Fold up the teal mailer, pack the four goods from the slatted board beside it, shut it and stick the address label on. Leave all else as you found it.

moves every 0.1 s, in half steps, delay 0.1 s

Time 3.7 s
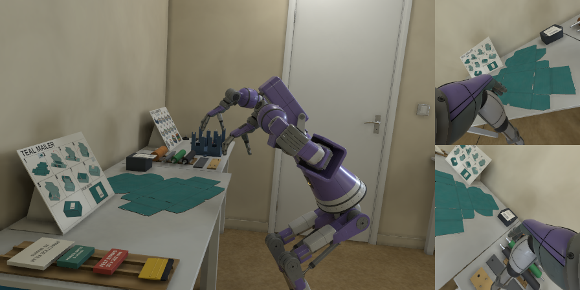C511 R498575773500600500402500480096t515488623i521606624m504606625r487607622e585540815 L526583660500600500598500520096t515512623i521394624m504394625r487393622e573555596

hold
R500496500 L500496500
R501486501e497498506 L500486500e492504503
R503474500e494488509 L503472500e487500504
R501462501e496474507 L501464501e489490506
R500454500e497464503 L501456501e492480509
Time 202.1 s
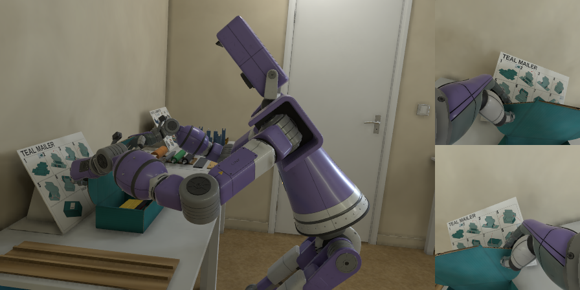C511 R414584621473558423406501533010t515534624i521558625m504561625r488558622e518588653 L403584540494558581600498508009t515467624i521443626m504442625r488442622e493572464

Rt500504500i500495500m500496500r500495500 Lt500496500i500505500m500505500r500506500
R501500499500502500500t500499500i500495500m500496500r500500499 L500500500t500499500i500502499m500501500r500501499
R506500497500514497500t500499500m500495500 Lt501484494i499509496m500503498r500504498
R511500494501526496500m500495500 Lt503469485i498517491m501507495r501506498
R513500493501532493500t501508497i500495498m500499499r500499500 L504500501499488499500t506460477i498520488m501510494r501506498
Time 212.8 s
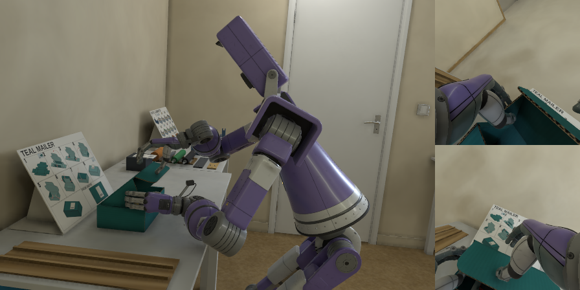C511 R443582572457588479410458510056t515511625i521582625m504583625r487582622e504580647 L434602548408504538538528588019t516472624i521435626m504439625r488439622e510602483

L527500490i500504499e507498484
Rt499500500 L549498478499500499500e518496470
L553494474493500496500
L541492473486502489500t500498500
L518492476479504482500
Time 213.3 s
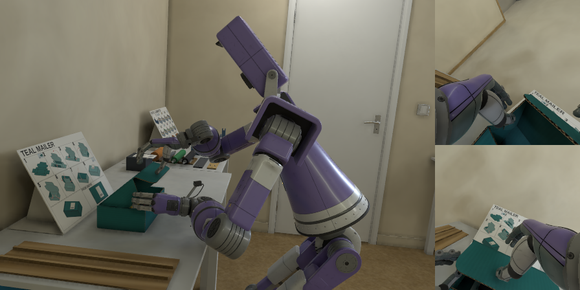C511 R443582572457588479410458510056t515511625i521582625m504583625r487582622e504580647 L442601545408506538538529588018t515471625i521437625m504438625r488437622e513601478

L500492480474504478500
L490492485473504476500
Rt500501500 L487492485473504473500e483470472
L487492485473506473500
L487492485470506474500
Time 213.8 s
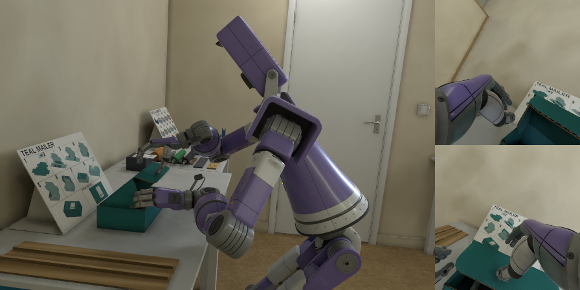C511 R443582572457588479410458510056t515511625i521582625m504583625r487582622e504580647 L443600539413533537548540578016t515468625i521437625m504438625r488437622e512595469

Rt500501499 L488492483470504474500
L487490485471504475500
L489492486473504473500
L487492487473504473500e472470492
L486492486471504475500
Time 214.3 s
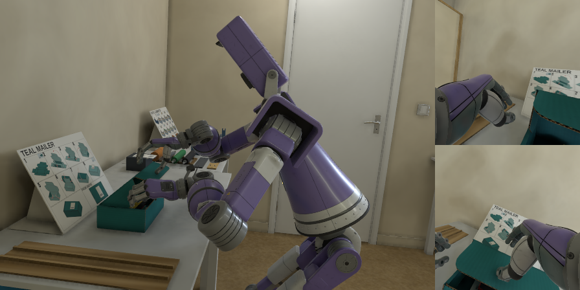C511 R443582572457588479410458510055t515512624i521582625m504583625r487582622e504580647 L440599535426561528562546564016t515468625i521437625m504438625r488437622e507588465

Rt500499501 L484492485471506475500
L483494486473506473500
L479494488473508473500
L467496491476512473500
L456500494480516475500
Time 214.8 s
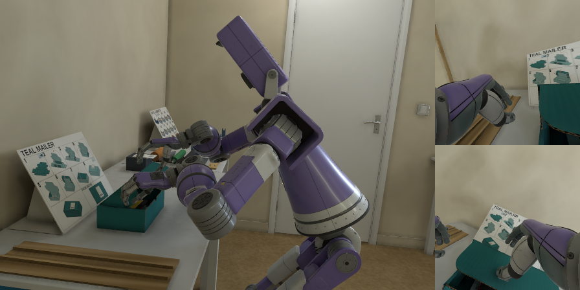C511 R443582572457588479410458510055t515512625i521582625m504583625r487582622e504580647 L436598531444582512575545548016t515468625i521437625m504438625r488437622e500581464

L435504498490522476500
L417508505497530477500e479462493
L405510508504534479500e477464497
Rt499498500 L405512508507532482500e473470507
L405514514508532480500
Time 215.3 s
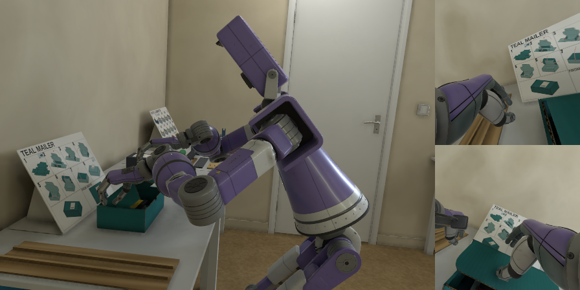C511 R443582572457588479410458510055t515512625i521582625m504583625r487582622e504580647 L419600531466593514592530526016t515468625i521437625m504438625r488437622e494572464

L413514524510532481500
L428520548514530483500
L449530573518526481500
L462538591520524480500
Rt500499499 L472538595520522483500
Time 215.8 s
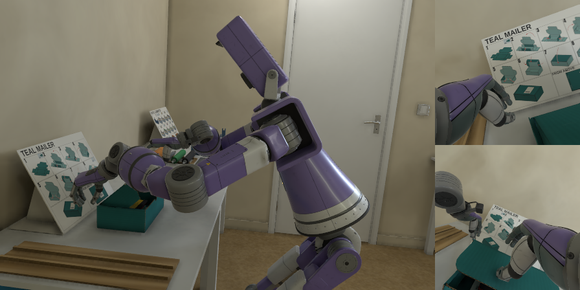C511 R443582572457588479410458510056t515511625i521582625m504583625r487582622e504580647 L400606542489595530599511501016t515468625i521437625m504438625r488437622e484569475

L486534586515516487500
L500528572510510490500e482506553
L509522554e491504533
L513516541
Rt500500501 L516512535501500501500
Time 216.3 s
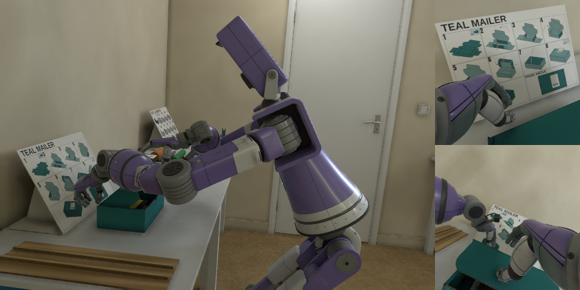C511 R443582572457588479410458510056t515511624i521582625m504583625r487582622e504580647 L398613563505591541599500488016t515468625i521437625m504438625r488437622e477571491

L516512529
L510506518
Lt500502500
Rt501501500 L503504503t500504500
hold
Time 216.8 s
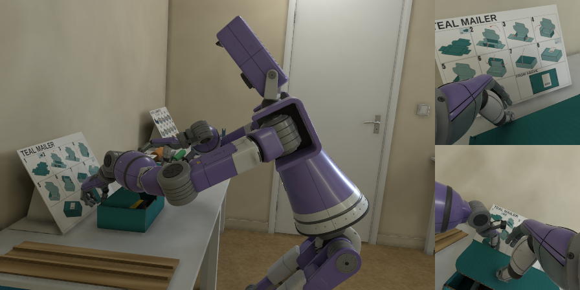C511 R443582572457588479410458510057t515510625i521582625m504583625r487582622e504580647 L401615569505591542599500488012t514465624i521437625m504438625r488437622e477573493

R500504500 Lt501505501
R500516497t500501500 Lt501506501
R500530497t500501500
R497536497 Lt501506502
R494538500 Lt501506502
R492538500e513510507
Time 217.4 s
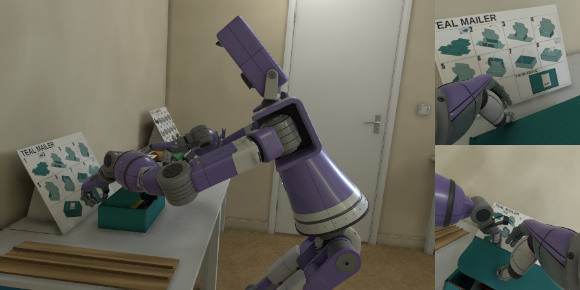C511 R443587571457588479410458510055t515512624i521582625m504583625r487582622e506582647 L401615569505591542599500488015t515467624i521437625m504438625r488437622e477573493

R489538500500500503500
R484534502500500506500
R482532502500500506500t501501500
R484520502500500506500
Lt500505500
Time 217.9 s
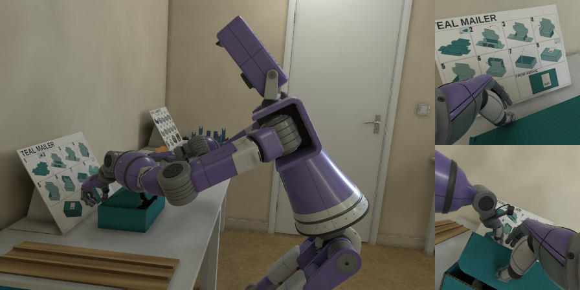C511 R440595571455587479411456510057t515510624i521582625m504583625r487582622e510585648 L401615569505591542599500488015t515468625i521437625m504438625r488437622e477573493

Rt500503500
Rt500504500
R499504501 Lt500506501
R500514500
R501526501500502503500t500504500
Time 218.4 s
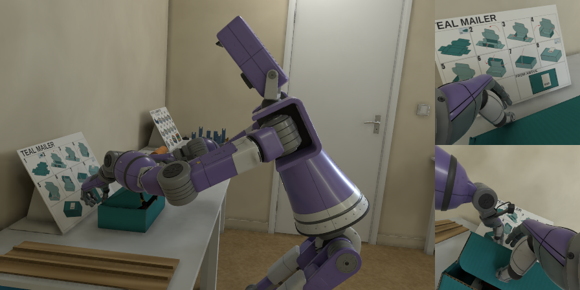C511 R440596572454586479411455510057t515510624i521582625m504583625r487582622e510586648 L401615569505591542599500488015t515468624i521437625m504438625r488437622e477573493

R503532500499502496500 Lt500506501
R504534501498502487500
R506530500501502482500t500504501
R510528498503502480500e490494493 Lt499506501
R511522497510504479500t500504500i500499500m499500500r501500500
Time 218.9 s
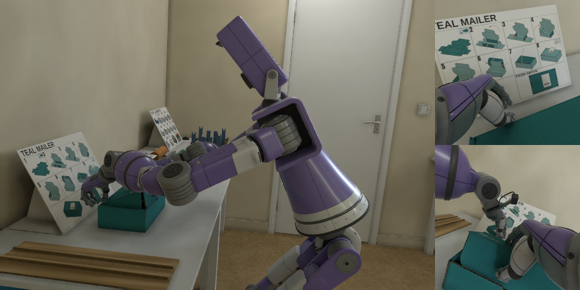C511 R442603571460589479408461511058t515510624i521582625m505584625r487584622e512588648 L401615569505591542599500488016t516468624i521437625m504438625r488437622e477573493

R511514494517506477500t500506499i500497500m499498500r500499500 Lt499506501
R511514494519506474500t500506499i500496500
R510516496515504473500t500505500m500495500
R507524498507502479500m500494500r500499500 Lt500502500
R504526499503502486500t499494500i500504500m500496500
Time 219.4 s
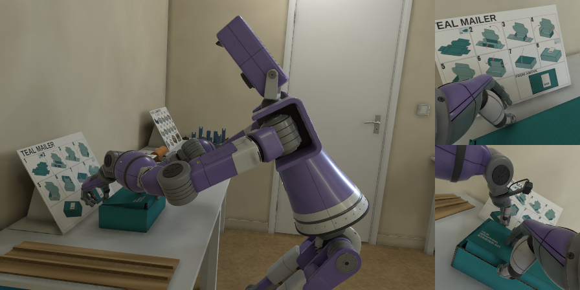C511 R445608571479597492403480511049t516518624i521579625m504585625r487583622e505586641 L401615569505591542599500488019t515472625i521437625m504438625r488437622e477572494

R503520500i500504500 Lt499501500
R500510500500500497500t500494500m500497500 Lt499501500
R500504500 Lt499501500
Rt500499500 Lt499500500
hold
Lt499500500
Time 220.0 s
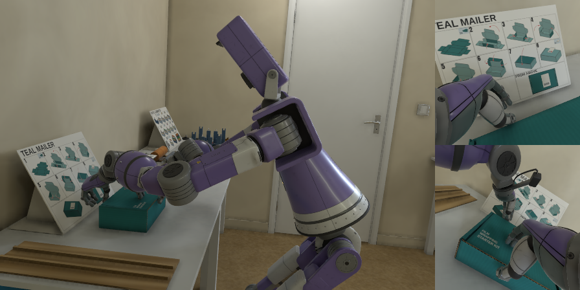C511 R446611571484599493402485512056t515512624i521582625m504583625r487582622e505586640 L401615569505591542599500488017t515470624i521437625m504438625r488437622e477572494

Rm500497501 Lt499500500
Rm500496501 Lt499500500
R500500500t500503500i500497500m500496500r500497500 L497502497t500497500i500502500m500503500r500503500
R500478503t500509500i500492500m500492500r500492500 L487490490t500496499m500501499r500504500
R497454506499500501500t500512500i500488500m500487500r500488500 L479472479t502483495i499509497m500505498
R483450526496496513500t500504500i500496500m500495500r500495500e500476534 L481444465500500500500t503471488i499516494m500508497
R470466551495492523500t501510498i500494499m500497499r500495500 L495426453497502500500t500503501i500500501m500500501
R460478567493490530500t500499500i500497500m500497500 L521420453490508504500t499508503i500496501
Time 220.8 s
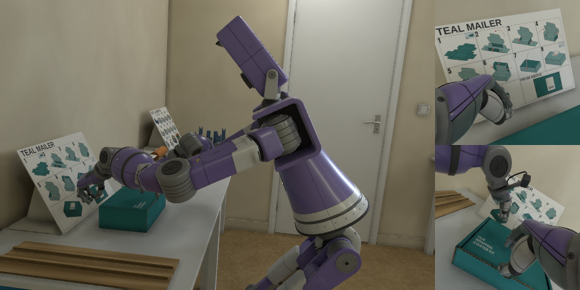C511 R444604573482598492402482511036t515521624i521572625m504573626r487572622e504584642 L398610565505591541599500488000t516455620i521445623m504444623r488441622e476570492

R459486571492490531500t500502500i500496500m500495500r500497500 L548432460480512509500t500507503i500498501m500497501
R460490570491490533500t500505500i500497500m500498500 L562448468473516510500i500501500m500501500
R459492571492490534500t502523494i500488497m500494498 L570456471470518510500t501491497i500506499m500504499e513468449
R459492571492490534500t500499500i500499500m500499500 L572460475470520510500t500503501i500500501m500500501e514466452
R459492571491490533500t499494502i500503501 L568464476473518510500
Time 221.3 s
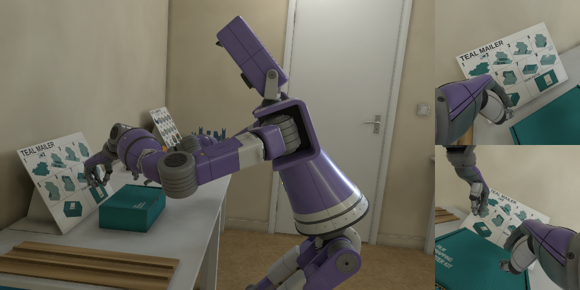C511 R433600591456588484410456504019t516532623i521565624m504568625r487569622e518580660 L409593554501597525597505477001t516460623i521444624m504443625r488441622e479562478

R459492571491490533500m500502501 L542478485482512507500i500497501
R456492571492490534500e544500523 L517492494
R456492568492488534500t500499500i500501500
R456492568492488534500
R457492570492490534500
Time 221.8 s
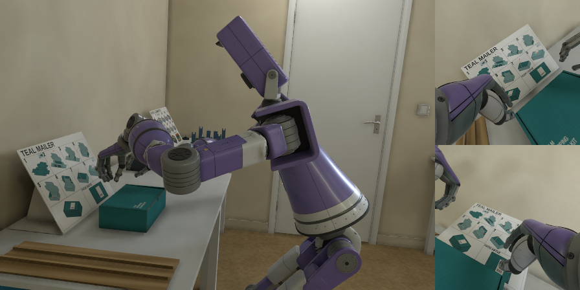C511 R421596609434570473427431500027t515526625i521568625m504568625r487569622e530580668 L418588550496599512595508468007t515464624i521442626m504442626r488441622e481558472

R457494570493490533500
R457496570492490531500
R460498567490492530500
R475500543495496520500
hold
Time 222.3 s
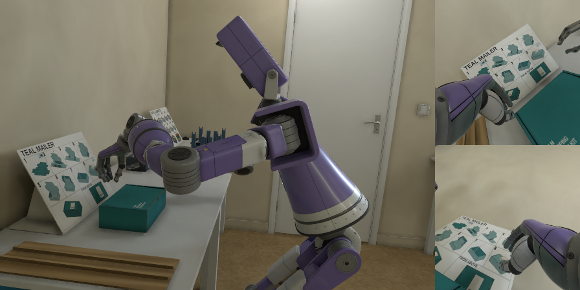C511 R410594628420547462450414499027t515525624i521568625m504568625r487569622e532595655 L418588550496599512595507468007t515464624i521442626m504442626r488441622e481558472

hold
R499498499499500501500
hold
hold
hold
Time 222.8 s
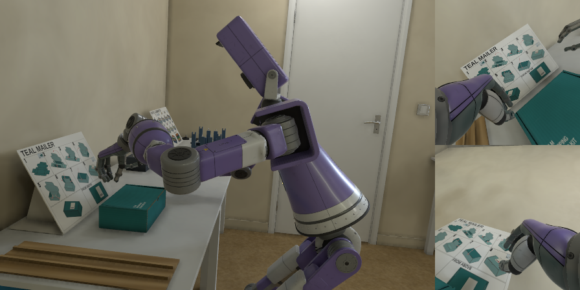C511 R408594630419543461453412499027t515525624i521568625m504568625r487569622e531597653 L418588550496599512595507468007t515464624i521442626m504442626r488441622e481558472

B500498500
B500495499
B500491498
B501488497
B501484496
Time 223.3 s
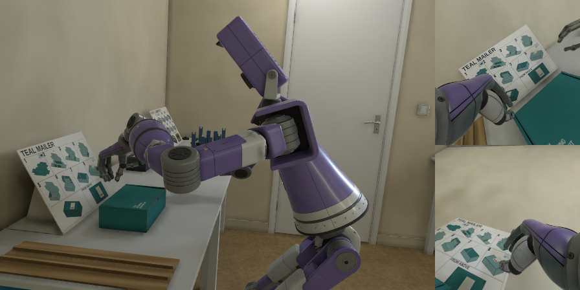C511 R409594633419543461453412499027t515525624i521568625m504568625r487569622e532597654 L418588553497599512594507468007t515464624i521442626m504442626r488441622e481558474

B501481495
B501478494
R501500501 B502475494
B502472494
B502470493
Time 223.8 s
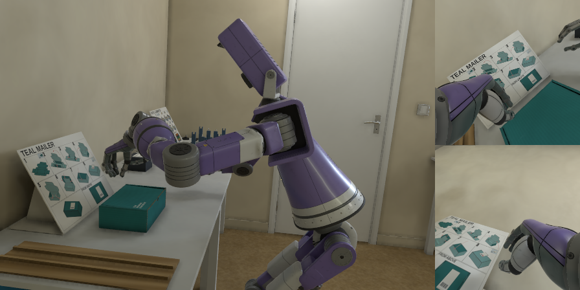C511 R411593647418543463453412500027t515525624i521568625m504568625r487569622e534597666 L419588567497599512594507466007t515464624i521442626m504442626r488441622e480558487

L501500501 B502468492
B502466491
B502464491
B502462491
B502461491
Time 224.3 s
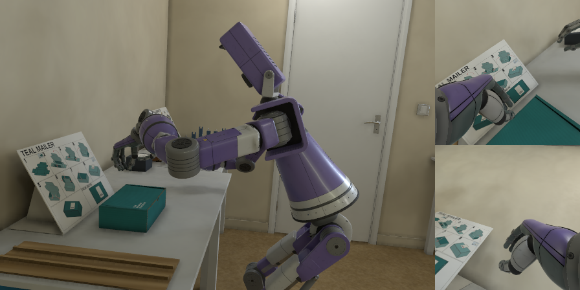C511 R415594670417543465453412502027t515525624i521568625m504568625r487569622e539597684 L421588590497599512593507463007t515464624i521442626m504442626r488441622e479558507

B502461490
B502460490
B503460490
B503460491
B502461491
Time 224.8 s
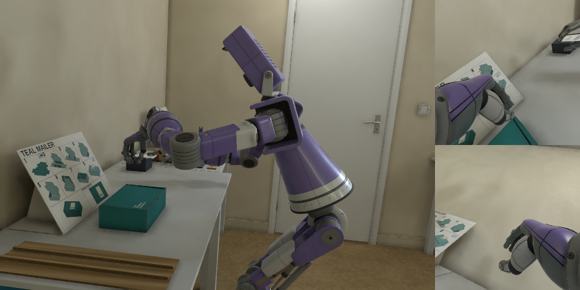C511 R421594697416543468453412503027t515525624i521568625m504568625r487569622e545597706 L424588616498599512591507460007t515464624i521442626m504442626r488441622e479558531

B502462491
B502463491
B502464491
B502466491
B502468492
